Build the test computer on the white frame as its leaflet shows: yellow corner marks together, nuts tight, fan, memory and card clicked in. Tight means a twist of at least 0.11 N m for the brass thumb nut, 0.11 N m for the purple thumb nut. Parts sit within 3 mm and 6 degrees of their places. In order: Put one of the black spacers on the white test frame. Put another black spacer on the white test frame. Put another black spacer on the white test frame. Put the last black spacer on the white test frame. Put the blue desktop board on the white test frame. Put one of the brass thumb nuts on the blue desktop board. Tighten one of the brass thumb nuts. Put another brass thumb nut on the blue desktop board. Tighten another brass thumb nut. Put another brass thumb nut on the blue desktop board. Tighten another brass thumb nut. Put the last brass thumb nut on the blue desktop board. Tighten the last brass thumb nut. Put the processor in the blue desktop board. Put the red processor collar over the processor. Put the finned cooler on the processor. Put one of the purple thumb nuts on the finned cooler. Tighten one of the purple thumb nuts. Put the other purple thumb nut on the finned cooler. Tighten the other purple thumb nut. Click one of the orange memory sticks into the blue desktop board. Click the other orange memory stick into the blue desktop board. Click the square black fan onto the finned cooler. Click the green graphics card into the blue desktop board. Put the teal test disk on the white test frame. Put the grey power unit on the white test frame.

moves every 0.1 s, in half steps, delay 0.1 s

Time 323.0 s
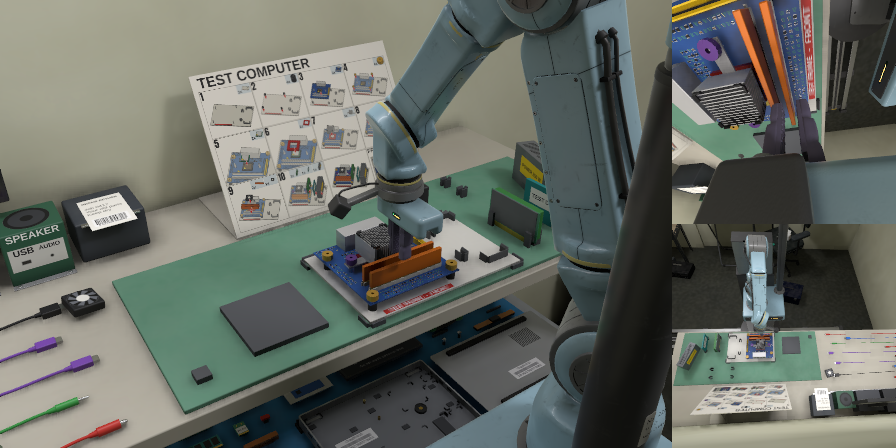C530 R519636460500600501552501415013e550527410

B501519500
R498500499 B500533500
B501545501
B502553501
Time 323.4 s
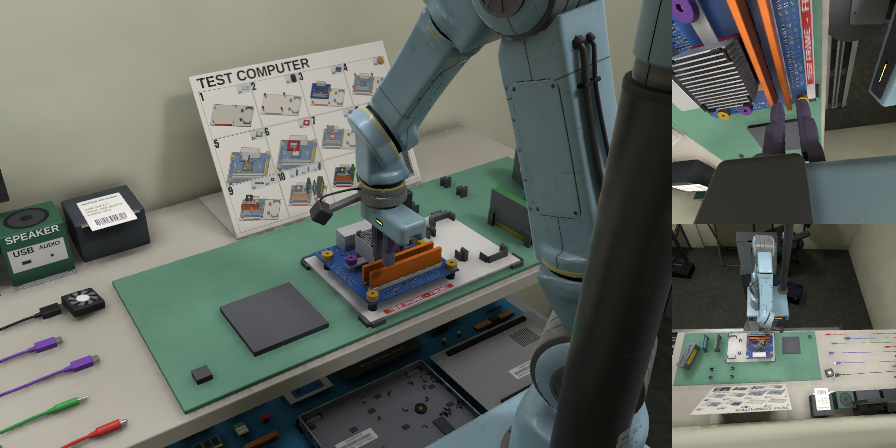C530 R510636454500600501552501415013e543527406

B502556500
B502558500
B502554500
B501548501
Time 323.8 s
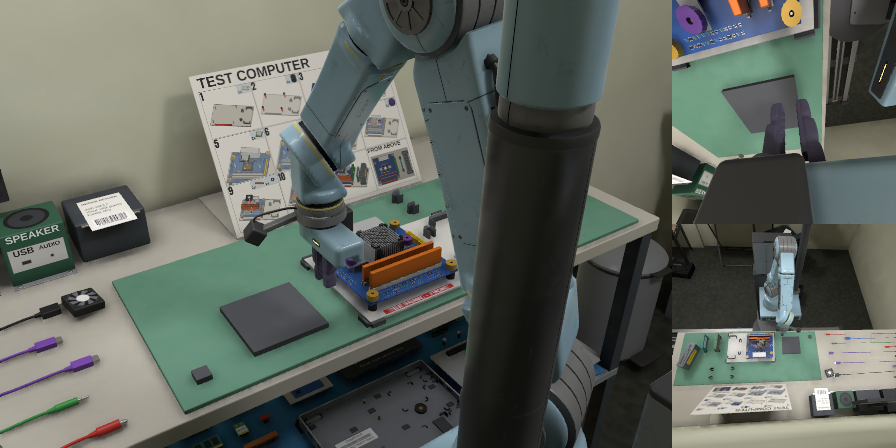C530 R488636441500600501552501415013e522527393

B501538501
B501526500
B500512500
hold
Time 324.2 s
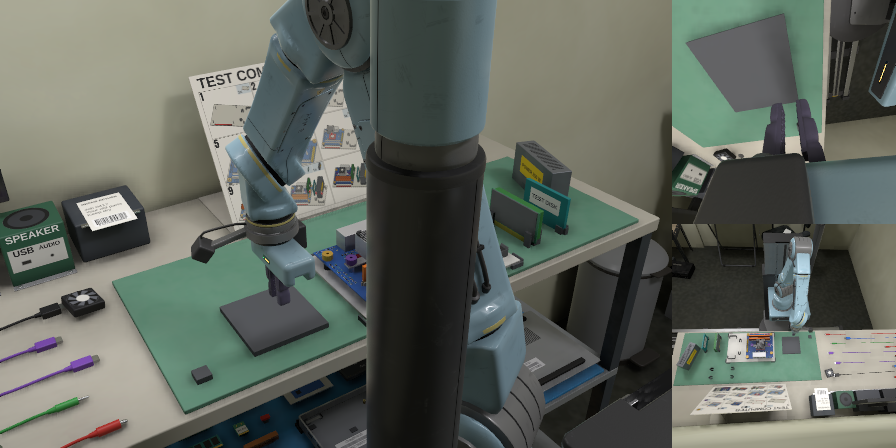C530 R475636433500600501552501415013e507527383

hold
hold
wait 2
R500498500
R496494501500500500540
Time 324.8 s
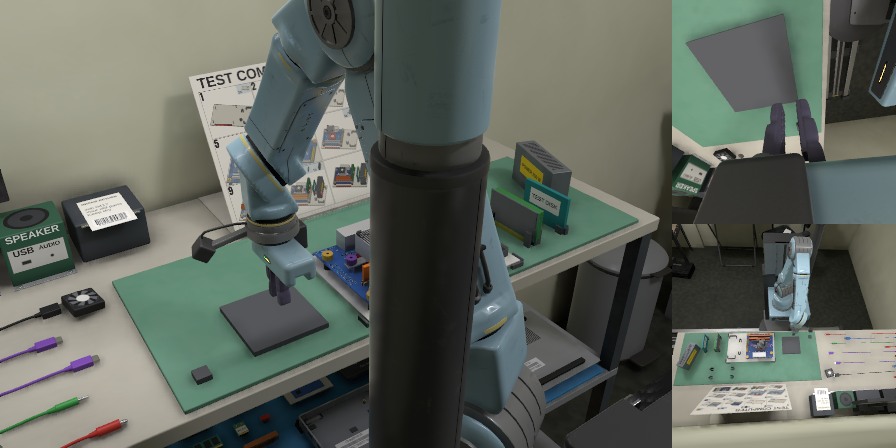C530 R476636434500600501552501415013e507527384

R477490509499498502540
R455490515499496502540
R427498525498496501537
R407506532497494503500
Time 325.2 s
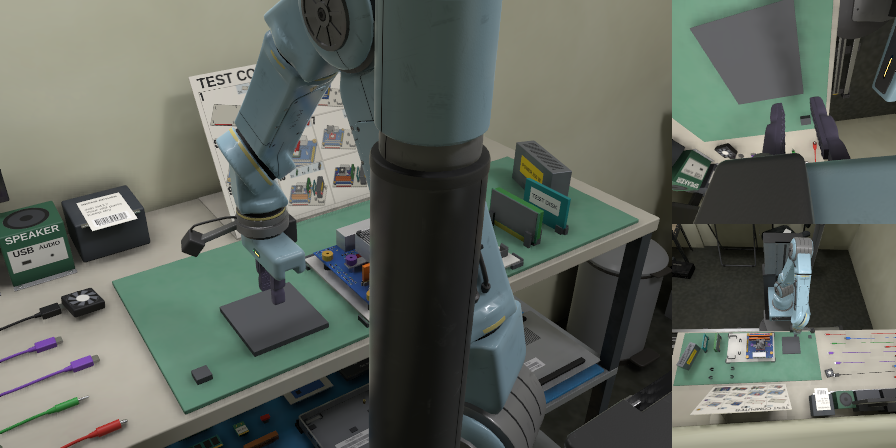C530 R468634436499600501554501416040e502529386

R398512535497492505500
R395514537498492506500
R391516538498494506500
R393516536497494505500
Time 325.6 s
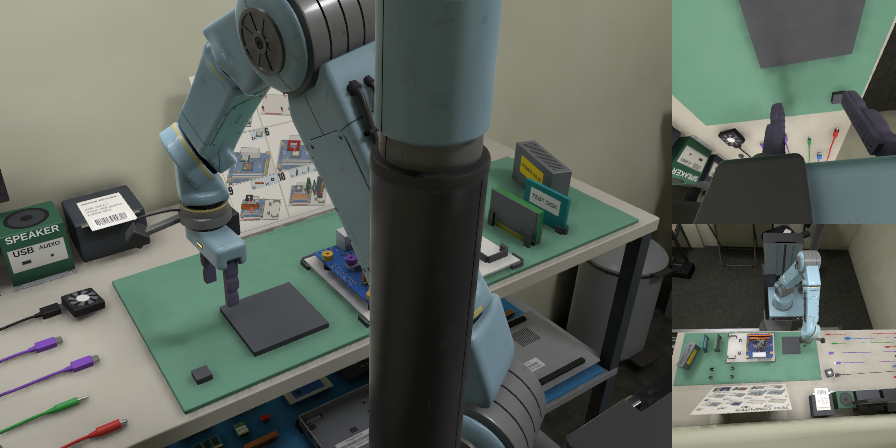C530 R446637444497600498558501419057e486538394

R391516538497492505500
R393518536498492506500
R393516536498492506500
R393514536497492505500
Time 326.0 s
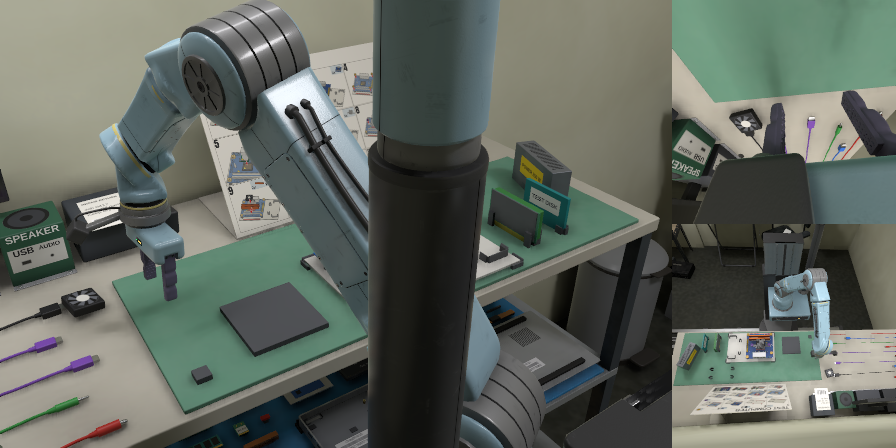C530 R422641452493600495563501422058e472550403

R395518537497494505500
R398520535498494506500
R414522529499494504500
R436522523499496504500
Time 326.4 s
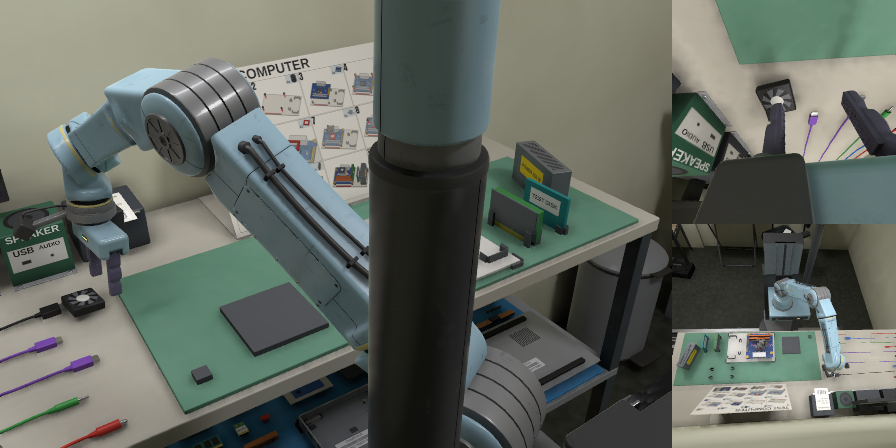C530 R399645459491599492567500426057e459568411

R465520514
R488516505
R498506499
hold
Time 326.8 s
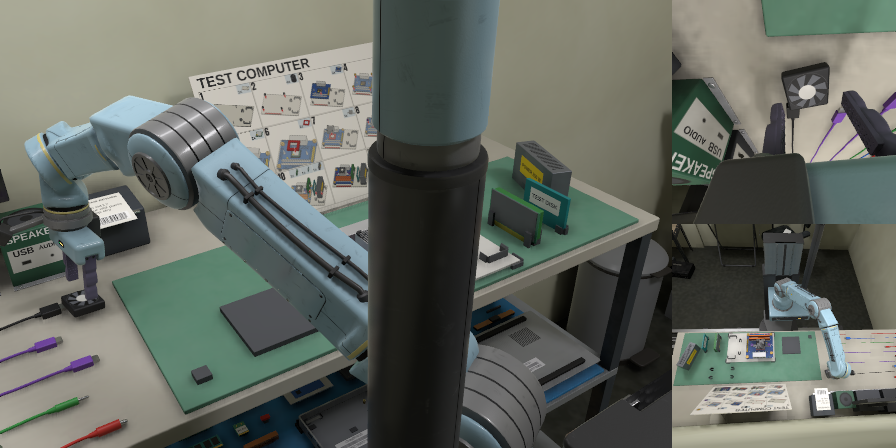C530 R393649461490599492568501426058e457573413

R500500500500498500500
hold
hold
hold
